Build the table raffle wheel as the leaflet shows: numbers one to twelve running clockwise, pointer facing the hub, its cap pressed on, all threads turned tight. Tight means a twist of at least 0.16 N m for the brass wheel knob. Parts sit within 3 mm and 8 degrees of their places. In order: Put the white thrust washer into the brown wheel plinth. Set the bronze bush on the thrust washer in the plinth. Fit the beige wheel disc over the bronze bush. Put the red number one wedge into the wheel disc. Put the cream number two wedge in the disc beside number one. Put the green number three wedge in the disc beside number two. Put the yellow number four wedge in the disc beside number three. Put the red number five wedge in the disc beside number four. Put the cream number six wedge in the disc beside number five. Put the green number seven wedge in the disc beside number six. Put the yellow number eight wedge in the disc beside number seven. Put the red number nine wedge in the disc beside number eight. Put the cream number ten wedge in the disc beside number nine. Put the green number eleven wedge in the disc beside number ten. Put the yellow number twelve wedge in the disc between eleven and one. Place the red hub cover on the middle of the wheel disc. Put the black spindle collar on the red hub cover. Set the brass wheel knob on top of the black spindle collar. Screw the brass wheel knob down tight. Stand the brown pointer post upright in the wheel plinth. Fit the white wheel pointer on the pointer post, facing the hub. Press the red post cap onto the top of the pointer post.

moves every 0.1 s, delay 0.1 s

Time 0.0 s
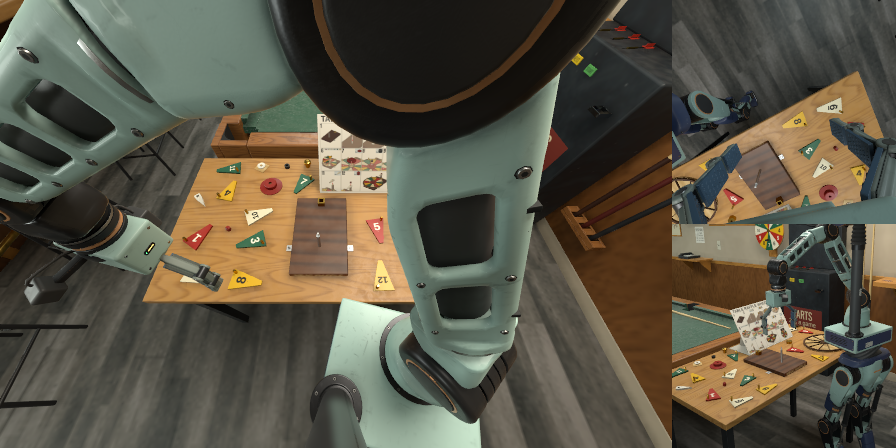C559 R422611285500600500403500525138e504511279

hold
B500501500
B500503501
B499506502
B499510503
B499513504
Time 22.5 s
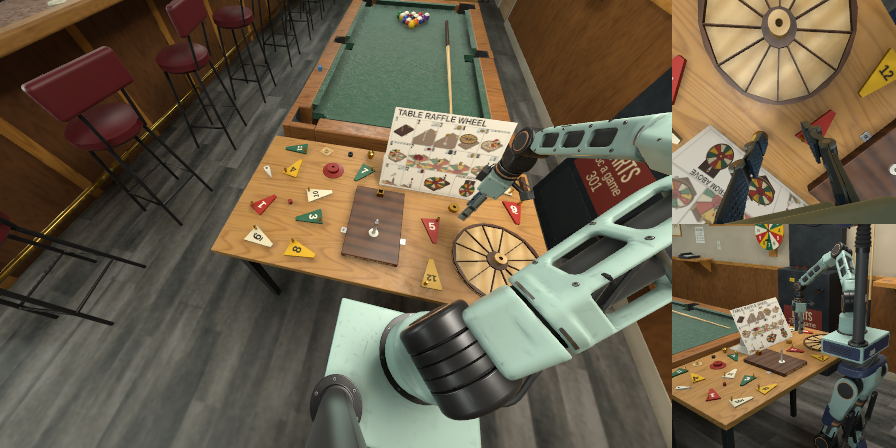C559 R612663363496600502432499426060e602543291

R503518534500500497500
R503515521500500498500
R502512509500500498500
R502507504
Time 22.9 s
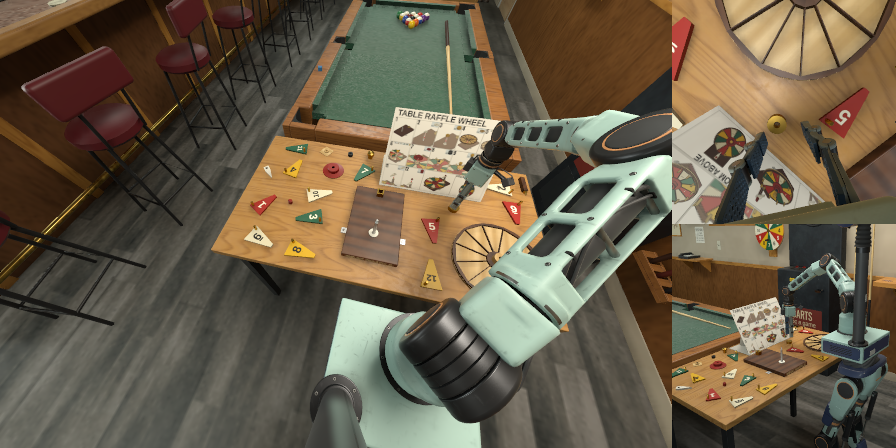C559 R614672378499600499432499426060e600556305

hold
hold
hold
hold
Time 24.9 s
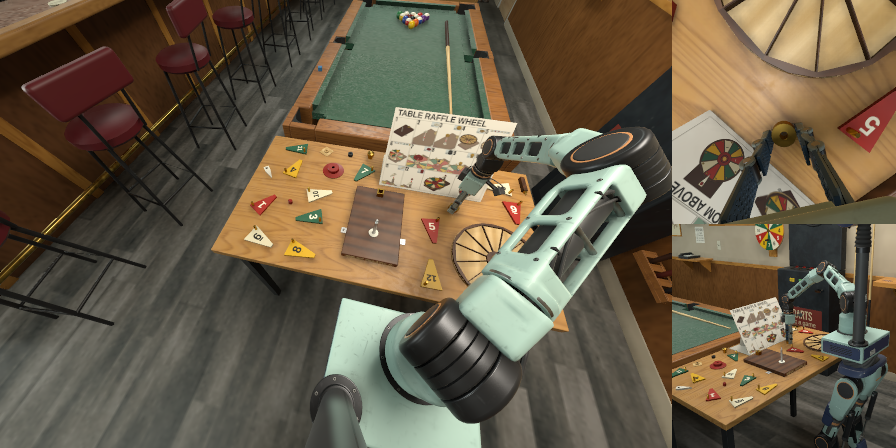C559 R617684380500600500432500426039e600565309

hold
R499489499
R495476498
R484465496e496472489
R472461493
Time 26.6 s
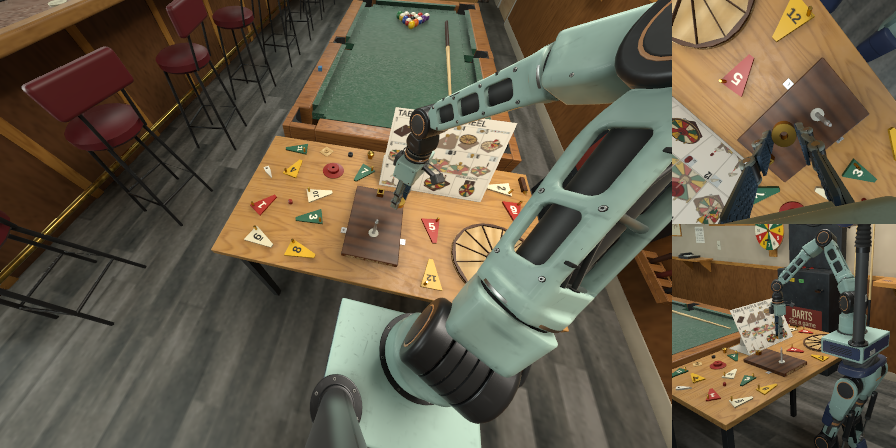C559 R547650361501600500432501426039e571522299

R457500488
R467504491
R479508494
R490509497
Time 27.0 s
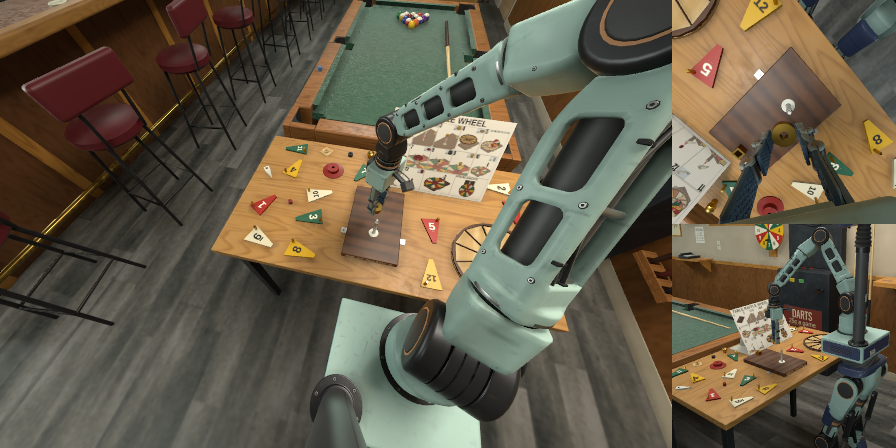C559 R529651356501600500433500426039e561520301

R497505499
hold
R500500500
hold
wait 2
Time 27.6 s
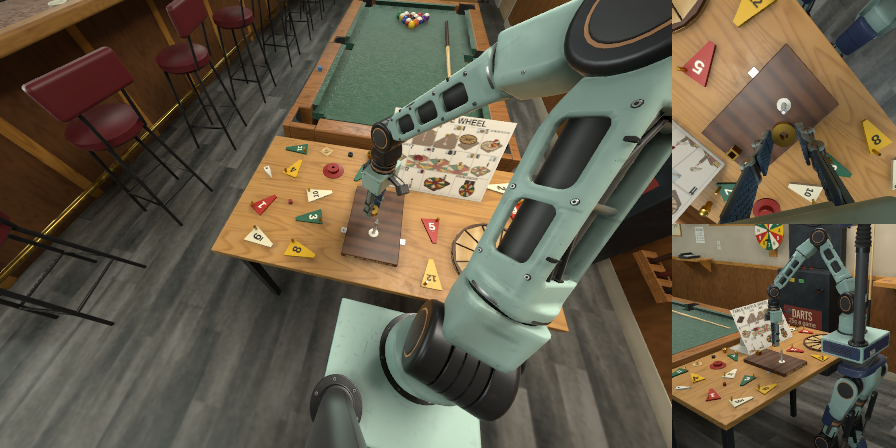C559 R528653355500600500432500426039e560521303

R505501493
R509503487
R510503485
R509504487
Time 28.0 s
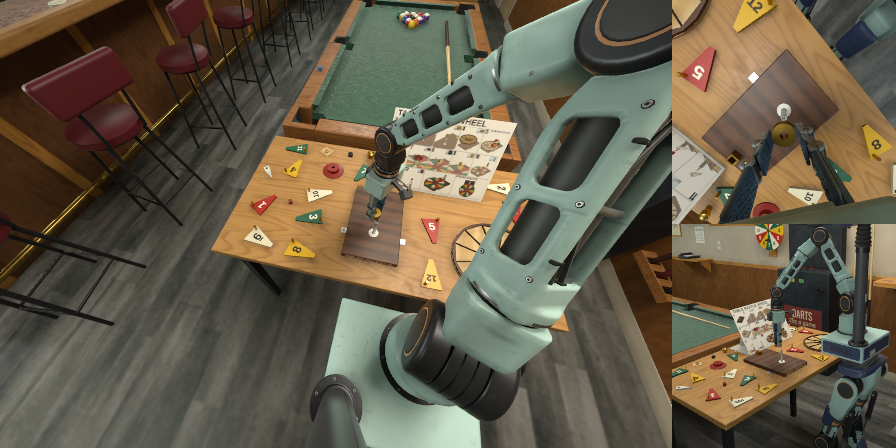C559 R530654352500600500433500426039e560520301

R505507492
R501510498
R500510500
R500509500
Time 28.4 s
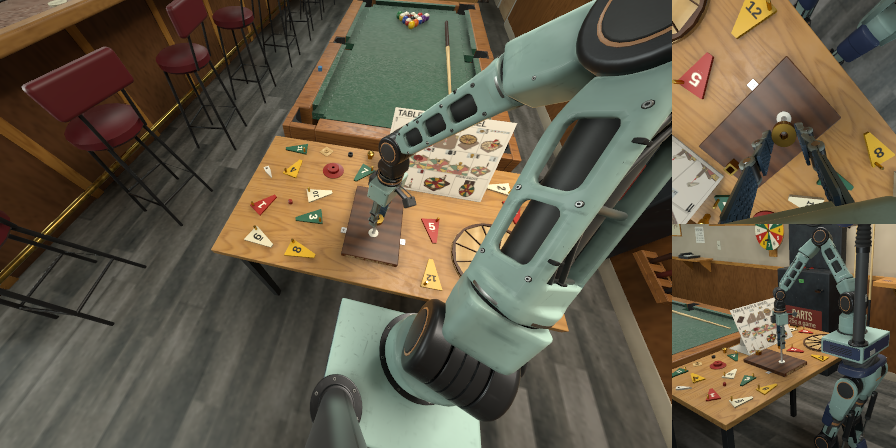C559 R532658349500600500433500426039e561520301

R500509500e503506506
R500509500
R500506500
hold
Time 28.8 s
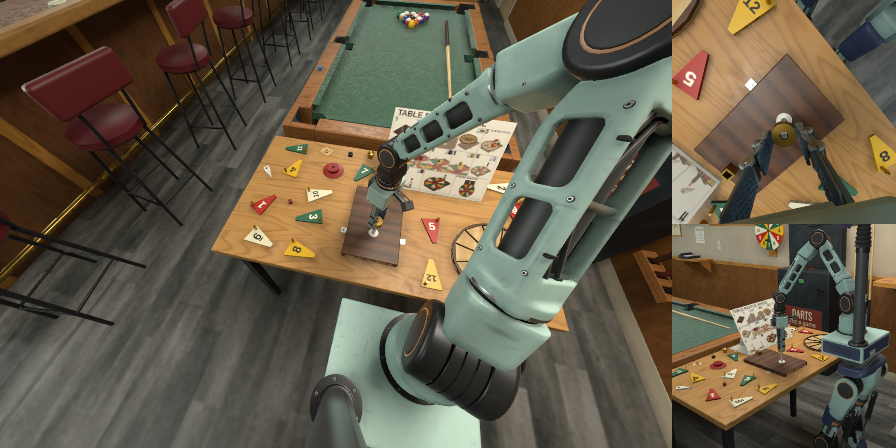C559 R532661349500600500432500426039e561522304

hold
R500499500
R500501500
R500511500
R500522500
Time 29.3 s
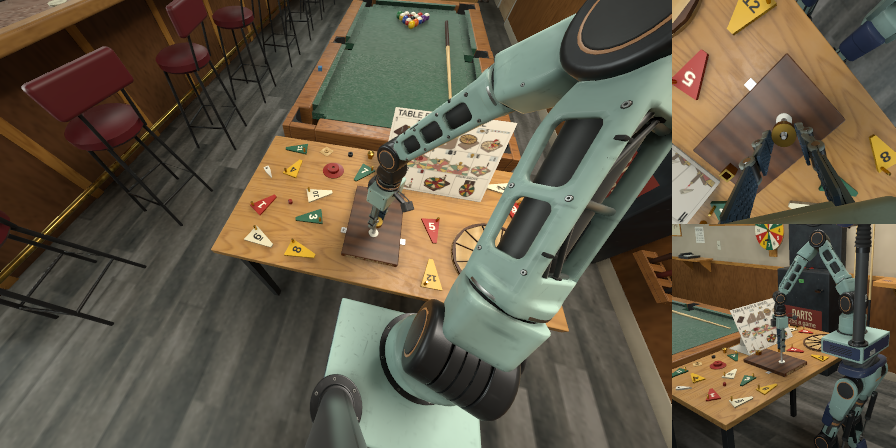C559 R532662349500600500432500426039e561522305

R500528500
R500529500
R500523500
R500514500
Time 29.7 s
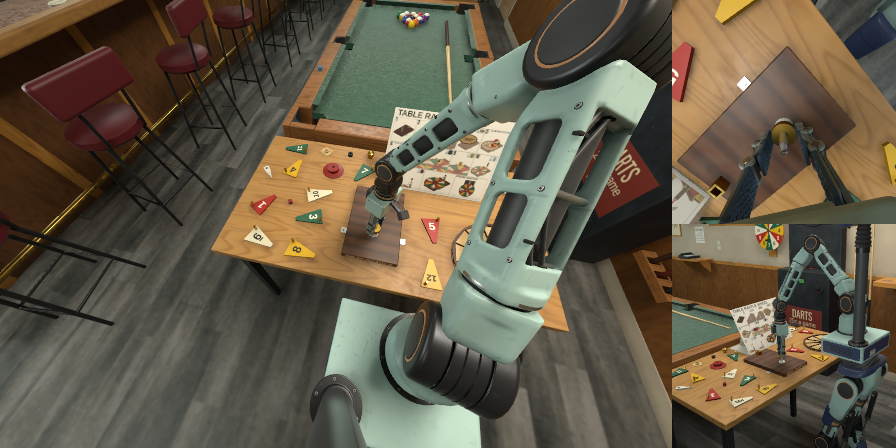C559 R532673349500600500432500426039e560529313

R500506500
hold
hold
R500500499500500500517
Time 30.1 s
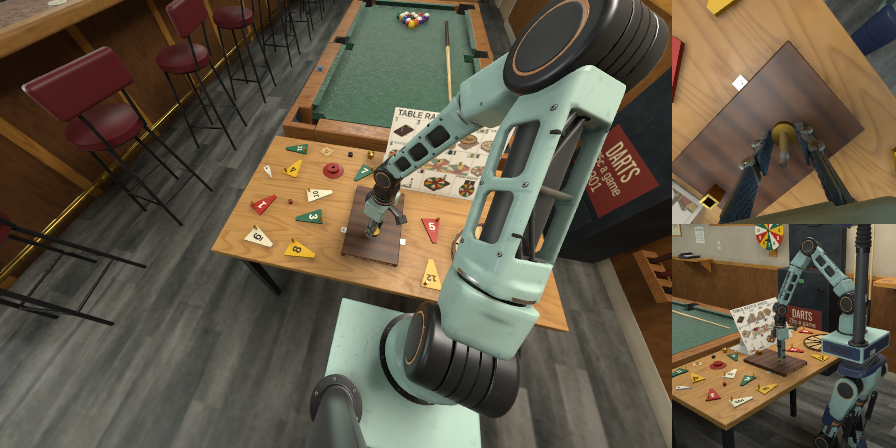C559 R532677349500600500432500426039e558531315

hold
hold
hold
hold
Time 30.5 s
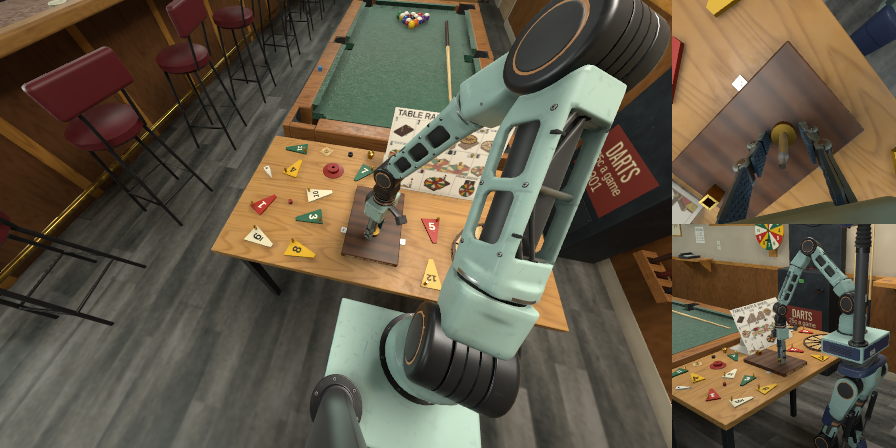C559 R532677349500600500433500426056e558531315

hold
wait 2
R500489501
R501476501
R503462500
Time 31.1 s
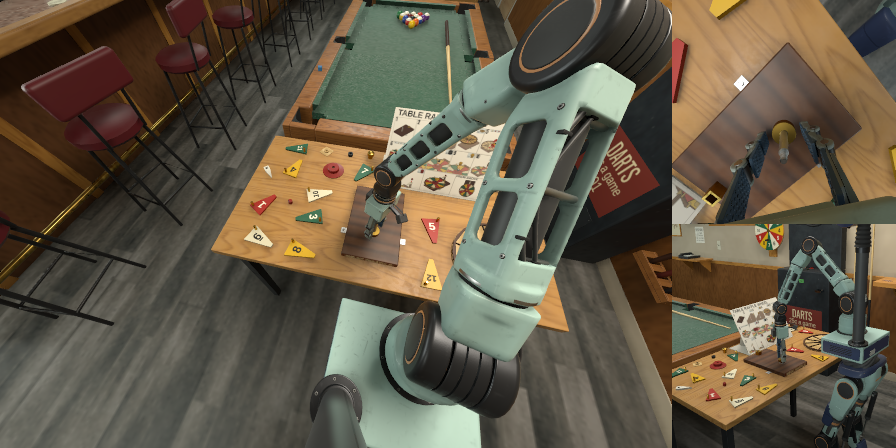C559 R532674349500600500432500426056e559530314

R508455498500500500504
R523458494
R539467489
R550479488e526489464
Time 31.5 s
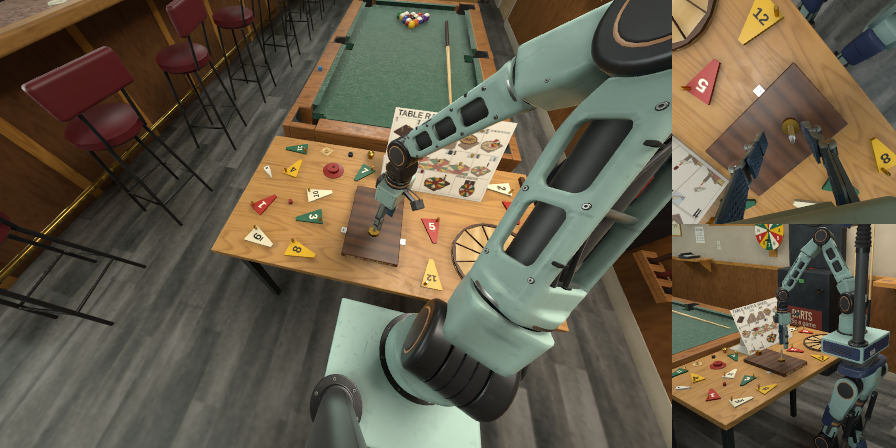C559 R539656347501600501432501426060e563519300

R555489487499500501500e527495470
R559496485e525498474
R558500485
R558504486
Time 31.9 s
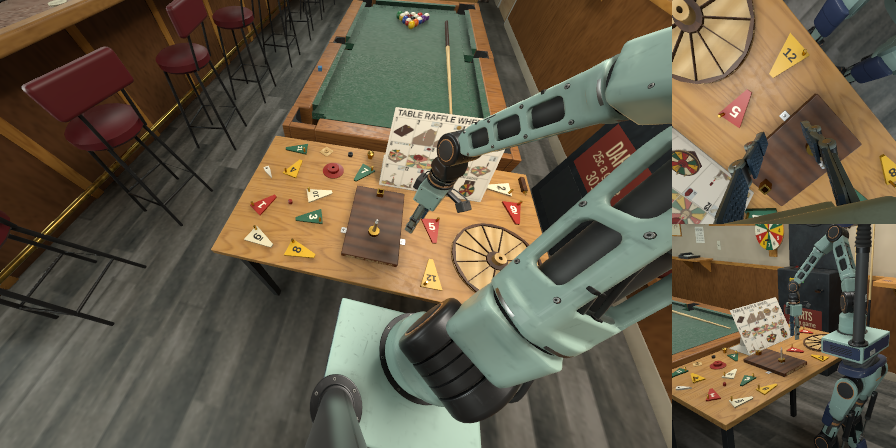C559 R563652341499600500433500426060e573516285

R557506486
R556508486
R557510486
R557511485
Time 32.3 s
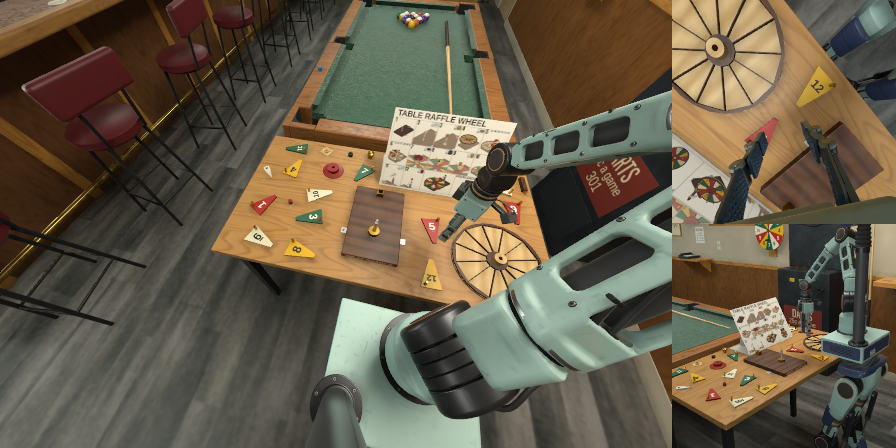C559 R588654335499600500433499426060e584518277

R557512485e527516485
R556514485
R555516486
R552516488
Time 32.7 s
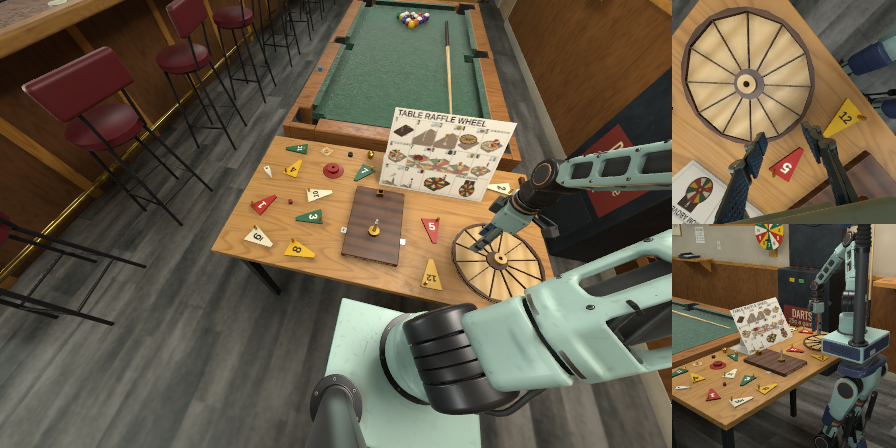C559 R613660328499600500433499426060e595526271

R547516489
R540515490
R530513492
R519512495
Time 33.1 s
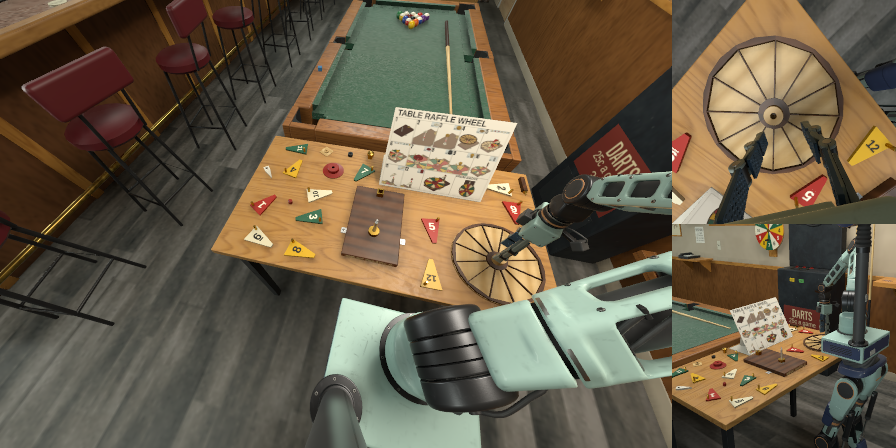C559 R633667323499600500433499426060e605535267

R509510498
R503506500
hold
R500500500
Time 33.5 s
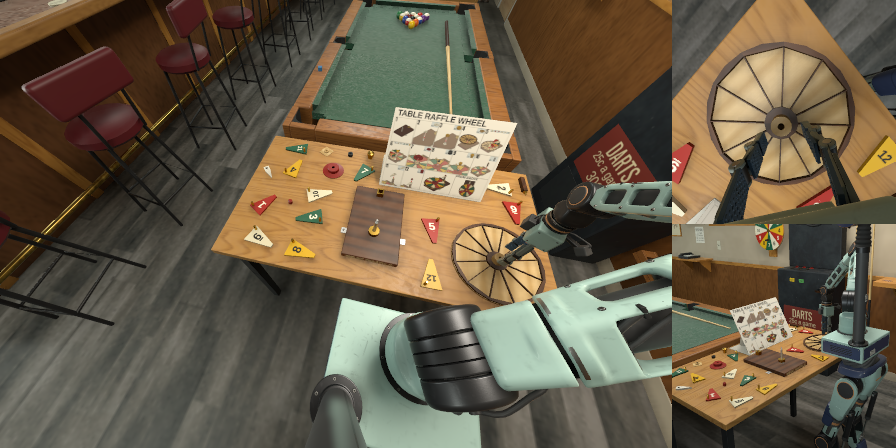C559 R637671322499600500432499426060e608539267

hold
hold
R501507500
R503515501
R503519501e508514503
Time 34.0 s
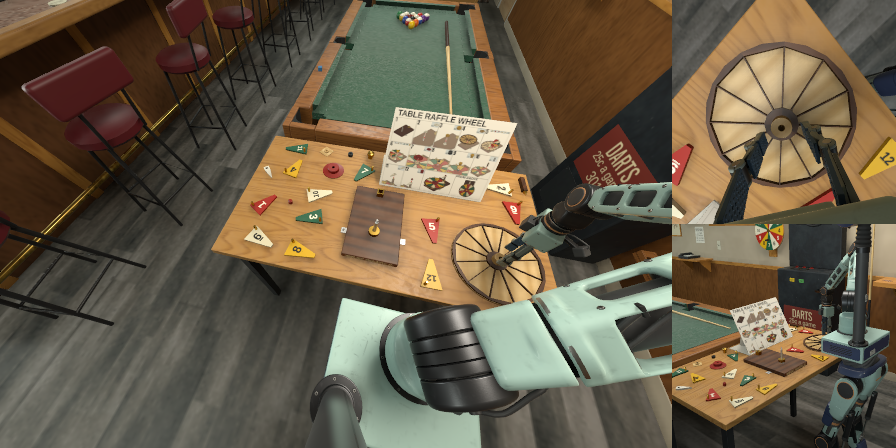C559 R637673322500600500432500426060e609540267

R502518501e507512502
R501514500
R500509500
hold
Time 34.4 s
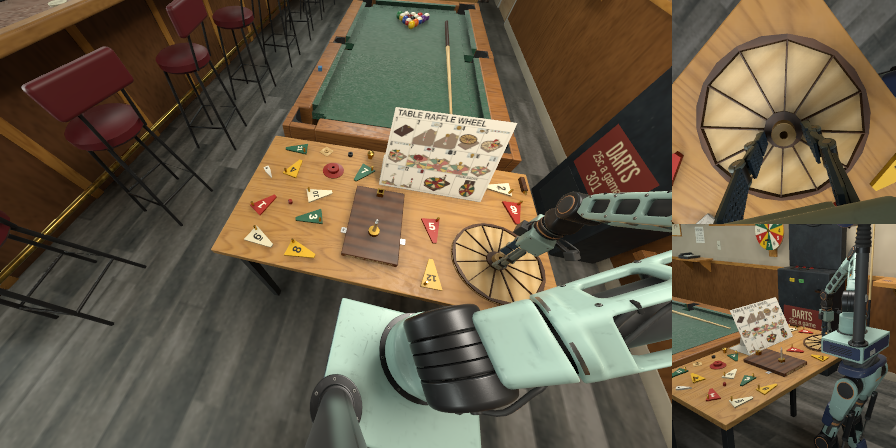C559 R638680322499600500432499426060e612545269

R500501500
hold
R500500500500500500466
hold
hold
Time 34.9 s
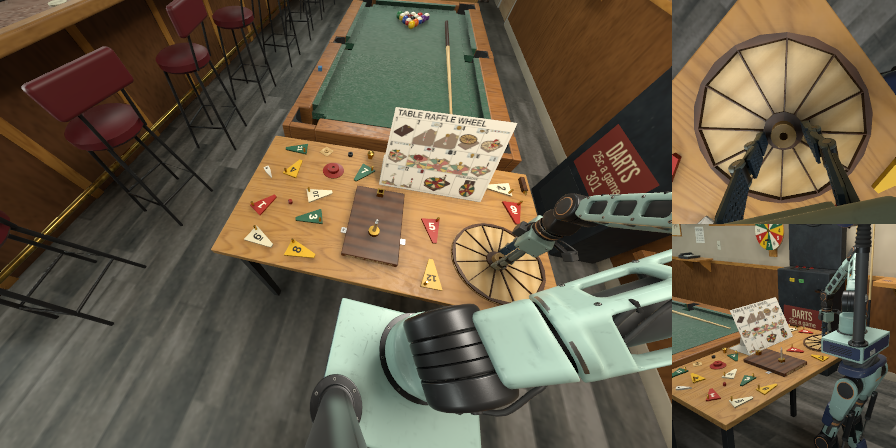C559 R638680322500600500432500426060e612546269

hold
hold
hold
hold
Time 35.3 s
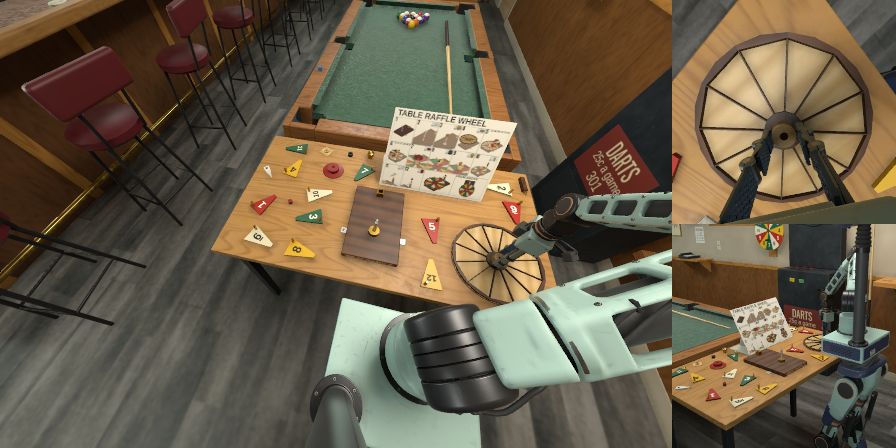C559 R638680322500600500432500426039e612546269

hold
R499488500
R495475501
R485462505
R472457507
